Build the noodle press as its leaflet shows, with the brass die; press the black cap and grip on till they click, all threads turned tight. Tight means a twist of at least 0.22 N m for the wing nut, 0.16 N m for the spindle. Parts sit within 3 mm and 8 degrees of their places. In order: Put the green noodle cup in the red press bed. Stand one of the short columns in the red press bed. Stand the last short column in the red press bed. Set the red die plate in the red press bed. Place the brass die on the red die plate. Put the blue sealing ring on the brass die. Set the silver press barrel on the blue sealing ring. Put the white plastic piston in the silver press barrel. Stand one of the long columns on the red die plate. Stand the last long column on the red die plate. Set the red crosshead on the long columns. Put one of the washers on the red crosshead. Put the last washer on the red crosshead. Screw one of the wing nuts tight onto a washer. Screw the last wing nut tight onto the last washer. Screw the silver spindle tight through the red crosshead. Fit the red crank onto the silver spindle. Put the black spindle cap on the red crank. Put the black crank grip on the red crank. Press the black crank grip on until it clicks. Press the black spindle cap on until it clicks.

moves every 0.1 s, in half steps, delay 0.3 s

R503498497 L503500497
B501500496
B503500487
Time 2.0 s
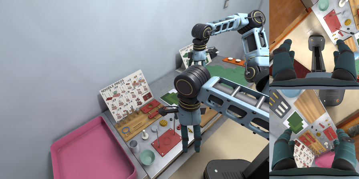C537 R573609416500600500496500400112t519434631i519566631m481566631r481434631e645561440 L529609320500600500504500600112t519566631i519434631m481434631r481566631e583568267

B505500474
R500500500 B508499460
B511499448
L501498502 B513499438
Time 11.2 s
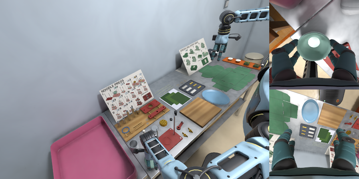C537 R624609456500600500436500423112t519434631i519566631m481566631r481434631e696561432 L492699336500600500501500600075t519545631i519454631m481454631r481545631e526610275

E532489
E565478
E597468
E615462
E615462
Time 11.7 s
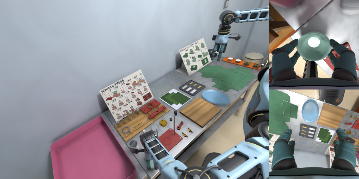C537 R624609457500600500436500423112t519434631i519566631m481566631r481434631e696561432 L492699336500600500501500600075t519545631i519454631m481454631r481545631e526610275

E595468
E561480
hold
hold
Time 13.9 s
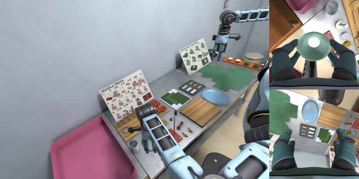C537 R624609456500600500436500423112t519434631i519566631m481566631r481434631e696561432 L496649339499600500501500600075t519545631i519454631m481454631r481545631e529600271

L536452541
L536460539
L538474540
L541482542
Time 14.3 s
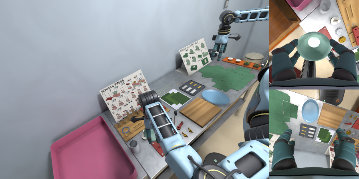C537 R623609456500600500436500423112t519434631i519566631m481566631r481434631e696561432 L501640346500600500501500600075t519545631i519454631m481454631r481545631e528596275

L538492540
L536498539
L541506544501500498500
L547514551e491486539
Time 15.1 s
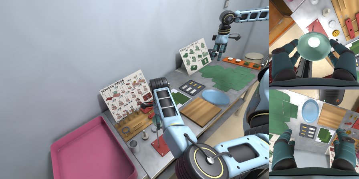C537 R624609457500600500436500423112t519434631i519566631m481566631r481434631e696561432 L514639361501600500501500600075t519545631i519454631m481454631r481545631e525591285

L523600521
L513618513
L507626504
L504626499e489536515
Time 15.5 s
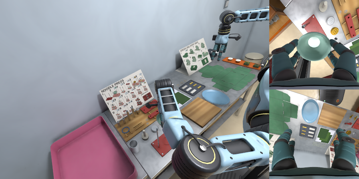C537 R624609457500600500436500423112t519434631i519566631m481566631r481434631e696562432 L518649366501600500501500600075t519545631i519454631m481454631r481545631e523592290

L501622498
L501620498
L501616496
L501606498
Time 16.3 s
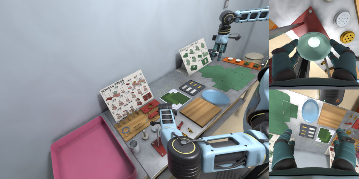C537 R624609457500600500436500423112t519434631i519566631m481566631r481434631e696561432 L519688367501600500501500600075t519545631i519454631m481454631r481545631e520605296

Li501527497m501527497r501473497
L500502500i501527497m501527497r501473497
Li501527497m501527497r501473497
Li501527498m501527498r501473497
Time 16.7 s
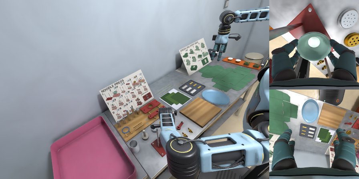C537 R624609457500600500436500423112t519434631i519566631m481566631r481434631e696561432 L519693367501600500501500600075t519545631i519454631m481454631r481545631e520607297

Li501527498m501527498r501473497
Li501527498m501527498r501473497
Li501527498m501527498r501473497
Li501527497m501527497r501473497
L501500498i501527497m501527497r501473497
L503502497i501527498m501527498r501473497
L504506499i501527498m501527498r501473497
L504506499i501527498m501527498r501473497
Li502527497m502527497r502473497
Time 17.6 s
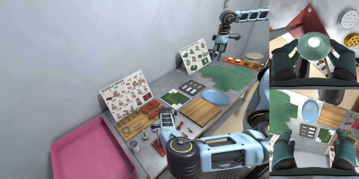C537 R624609457500600500436500423112t519434631i519566631m481566631r481434631e696561432 L519693367501600500501500600075t519545631i519454631m481454631r481545631e520607297

L501504498i502527497m502527497r502473497
L501504498i502527498m502527498r502473497
L501506498i502527498m502527498r502473497
Li502527498m502527498r502473497
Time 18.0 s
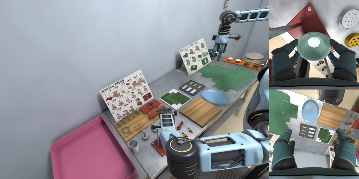C537 R624609457500600500436500423112t519434631i519566631m481566631r481434631e696561432 L520694367501600500501500600075t519545631i519454631m481454631r481545631e520607297

L502504500i502527497m502527497r502473497
Li502527497m502527497r502473497
Li502527497m502527497r502473497
L500500498i502527498m502527498r502473497
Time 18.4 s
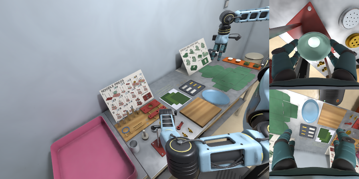C537 R624609457500600500436500423112t519434631i519566631m481566631r481434631e696561432 L520695367501600500501500600075t519545631i519454631m481454631r481545631e520608297

Li502527498m502527498r502473497
Li502527498m502527498r502473497
Lt499484499i502527497m502527497r502473497
Lt499488500i501520499m501520499r501479499
Lt500496500i500507500m500507500r500493500
Lt500501500i500499500m500499500r500501500
Lt500503500i500497500m500497500r500503500
Lt500505500i500495500m500495500r500505500
Lt500511500i500490500m500490500r500511500
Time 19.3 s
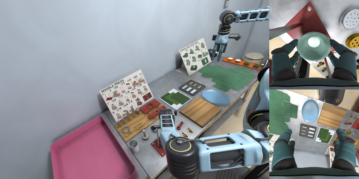C537 R624609457500600500436500423112t519434631i519566631m481566631r481434631e696561432 L519696367501600500501500600078t519547631i519452631m481452631r481547631e520608297

hold
Lt500505500i500495500m500495500r500506500
L502498500i500499500m500499500r500501500
Lt500499500i500501500
L502494500
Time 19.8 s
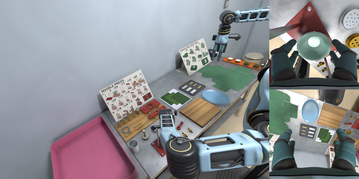C537 R624609457500600500436500423112t519434631i519566631m481566631r481434631e696561432 L519696367501600500501500600097t519557631i519443631m481444631r481556631e520608297

L501476498
L501448498e503476493
L501406498
L502372500
L500348500498500500500
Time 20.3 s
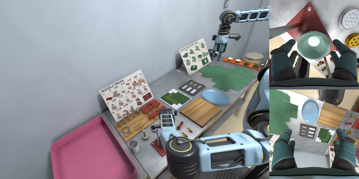C537 R624609457500600500436500423112t519434631i519566631m481566631r481434631e696561432 L519692367501600500501500600096t519556631i519444631m481443631r481556631e520606296

L498340499
L491348498e513448485
L483364496
L477398497
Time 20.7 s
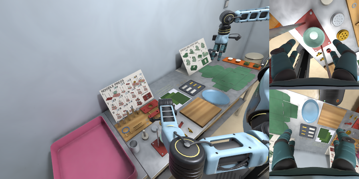C537 R624609457500600500436500423112t519434631i519566631m481566631r481434631e696561432 L519669367500600500501500600096t519556631i519444631m481443631r481556631e521599292

L475430498
L460450497
L444458497500500500500
L439470496
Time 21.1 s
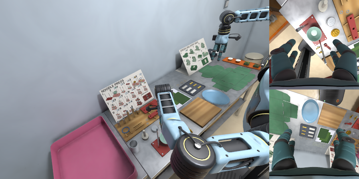C537 R624609457500600500436500423112t519434631i519566631m481566631r481434631e696561432 L516651367500600500501500600096t519556631i519444631m481443631r481556631e523593291

L443484495
L445498494
L444504497
L446518496
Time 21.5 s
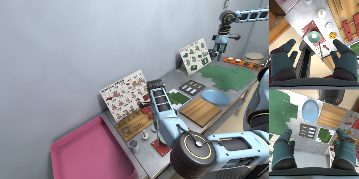C537 R624609457500600500436500423112t519434631i519566631m481566631r481434631e696561432 L506645366501600500501500600096t519556631i519444631m481443631r481556631e523592292

L446534496
L435564495500500502500
L421588496
L413606496
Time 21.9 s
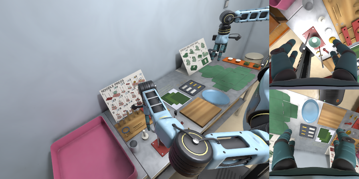C537 R624609457500600500436500423112t519434631i519566631m481566631r481434631e696561432 L497648366501600500501500600096t519556631i519444631m481443631r481556631e522593294

L415610495e489542542
L437598494e492532537
L464578496e495528524
L485546497e498518511
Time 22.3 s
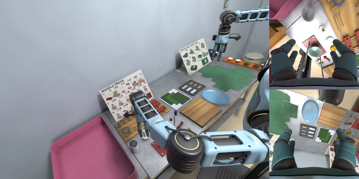C537 R624609457500600500436500423112t519434631i519566631m481566631r481434631e696561432 L483663366501600500501500600096t519556631i519444631m481443631r481556631e520599299

L498522499
hold
hold
hold
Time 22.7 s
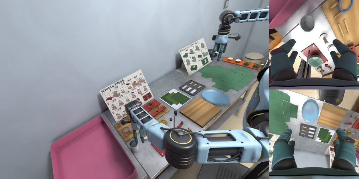C537 R624609457500600500436500423112t519434631i519566631m481566631r481434631e696562432 L478674365501600500501500600096t519556631i519444631m481443631r481556631e520603302

hold
B506505500
B516513500
B528523500
B538530501
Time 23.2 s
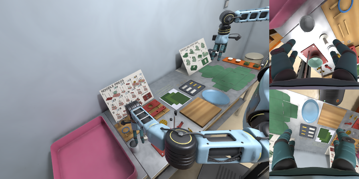C537 R624609457500600500436500423112t519434631i519566631m481566631r481434631e695562432 L478674365500600500501500600096t519556631i519444631m481443631r481556631e519603302

B545536501
B549539501
B549540501
B547538501
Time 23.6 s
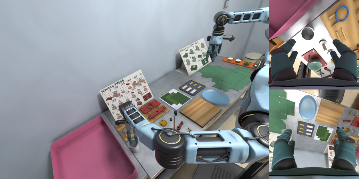C537 R608609457500600500436500423112t519434631i519566631m481566631r481434631e676561432 L463674365500600500501500600096t519556631i519444631m481443631r481556631e501603303

B541533501
B533526500
B522518500
B511509500
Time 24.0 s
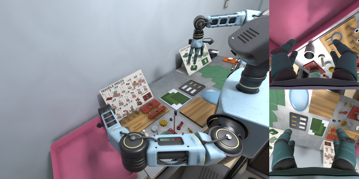C537 R581609457500600500436500423112t519434631i519566631m481566631r481434631e652562433 L436674365500600500501500600096t519556631i519444631m481443631r481556631e476603302

hold
hold
hold
hold
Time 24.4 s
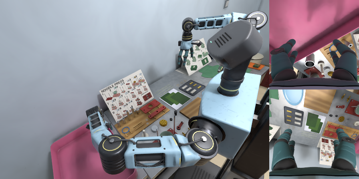C537 R570609457500600500436500423112t519434631i519566631m481566631r481434631e644562433 L426674365501600500501500600096t519556631i519444631m481443631r481556631e468603302

hold
hold
hold
hold
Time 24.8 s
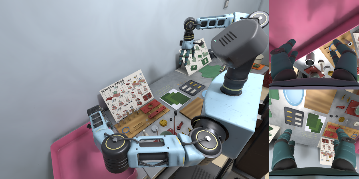C537 R572609457500600500436500423112t519434631i519566631m481566631r481434631e644561433 L427674365500600500501500600096t519556631i519444631m481443631r481556631e468603303

hold
hold
hold
L502482500500498500500t500490500i500510500m500510500r500490500
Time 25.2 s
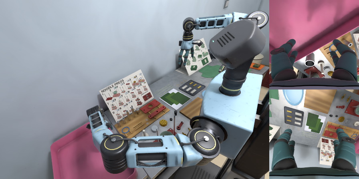C537 R572609457500600500436500423112t519434631i519566631m481566631r481434631e644562433 L427674365500600500501500600096t519556631i519444631m481443631r481556631e468603303

L502464502500492500500t500488500i500512500m500512500r500488500
L507456513501474496500t500488500i500512500m500512500r500488500
L510462524502450491500t500488500i500512500m500512500r500488500
L513480538503424487500t500488500i500512500m500512500r500488500
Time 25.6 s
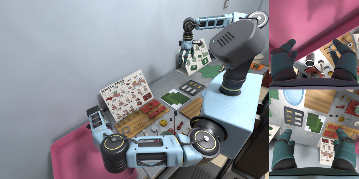C537 R571609457500600500436500423112t519434631i519566631m481566631r481434631e644562433 L427673366500600500500500600087t519551631i519448631m481448631r481552631e468602302

L513496548505404485500t500488500i500512500m500512500r500488500
L516508554509394484500t500488500i500512500m500512500r500488500
L518512553511390485500t500489500i500512500m500512500r500488500
L518514553513388487500t500495500i500505500m500505500r500495500
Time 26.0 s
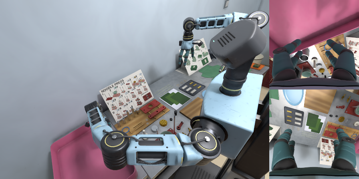C537 R572609457500600500436500423112t519434631i519566631m481566631r481434631e644561433 L428667370505600502470500595057t519536631i519462631m481462631r481538631e468602307

L518514553516388488500t500497500i500505500m500505500r500495500e500502502
L518514553519388492500t500497499i500505499m500505499r500495499e501494494
L520514553519388494500t500489497i500516496m500516496r500484496
L522512552520388497500t500496499i500506499m500506499r500494499
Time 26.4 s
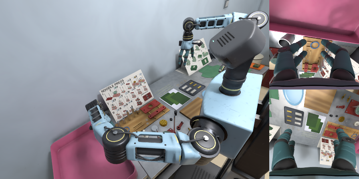C537 R572609457500600500436500423112t519434631i519566631m481566631r481434631e644562433 L431670380509599513419500559036t519525631i519473631m481472631r481527631e468603309

L523514554520388499500t500502501i500498501m500499501r500502501
L523512554521388503500t500506502m500494502
L523514556520388506500r500505501
L523518556518390508500
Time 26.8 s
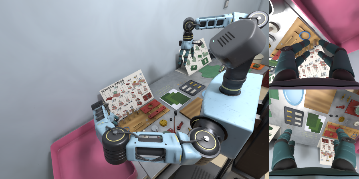C537 R572609457500600500436500423112t519434631i519566631m481566631r481434631e644561433 L434672389499597526400499498020t519518630i519483629m481482629r481518630e468601308

L523526554517394511500e510494570
L518538543514416509500
L513546530510440508500e506528552
L507544515505466505500e502536534
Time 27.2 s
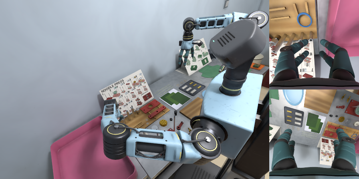C537 R572609457500600500436500423112t519434631i519566631m481566631r481434631e644561433 L437675399477593528421499439030t519524631i519477631m481477631r481523631e470598315

L503536503502484502500
L502522498
hold
L502502498
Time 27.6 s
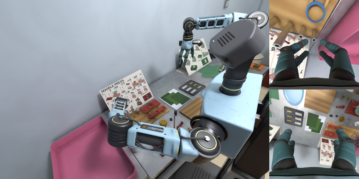C537 R572609458500600500436500423112t519434631i519566631m481566631r481434631e644561433 L438682404464591522446499416031t519524631i519477631m481477631r481524631e470602322

hold
hold
hold
hold
L500500498
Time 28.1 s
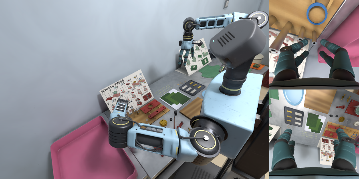C537 R572609457500600500436500423112t519434631i519566631m481566631r481434631e644561433 L438684404464591522447500416031t519524631i519477631m481477631r481524631e470603322

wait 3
L503512495
L505528495
L505546495
L503554497
L502550498e499540506
L500538498e501538504
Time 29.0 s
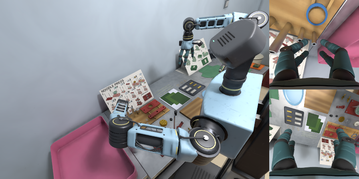C537 R572609457500600500436500423112t519434631i519566631m481566631r481434631e644561433 L439687403464591522447500416031t519524631i519477631m481477631r481524631e470605323

L502522498e500526500
Le500514500
hold
Lt500494500i500505500m500505500r500495500
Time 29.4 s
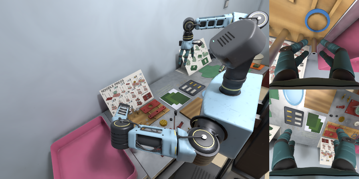C537 R572609458500600500436500423112t519434631i519566631m481566631r481434631e644562433 L439695403465591522446500416031t519524631i519477631m481477631r481524631e470611324

hold
Lt500494500i500505500m500505500r500495500
Lt500494500i500505500m500505500r500495500
Lt500494500i500505500m500505500r500495500
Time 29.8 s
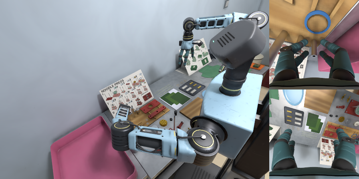C537 R572609457500600500436500423112t519434631i519566631m481566631r481434631e644562433 L439696403464591522446500416026t519521631i519479631m481479631r481522631e470611323

Lt500494500i500505500m500505500r500495500
Lt500494500i500505500m500505500r500495500
Lt500494500i500505500m500501500r500499500
Lt500494500i500505500r500500499
